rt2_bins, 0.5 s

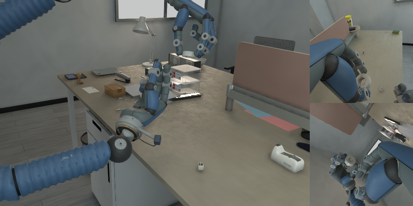R 776 351 385, 6 40 91, 17 90 -41, 30, tips 27 47 198, 41 102 199, 11 103 199, -19 64 107. L 864 489 429, -5 -35 -94, -99 16 -1, 46, tips 26 -34 198, 43 -106 200, 11 -107 200, -18 -69 90. Camera 968 -557 625, -21 91 -37, 97 23 2

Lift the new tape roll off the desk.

0 128 128 128 128 128 128 206 128 128 128 128 128 128 128 128 128 128 128 128 83 72 146 122 128 125 202 128 128 128 128 128 128 128 128 128 128 128 128
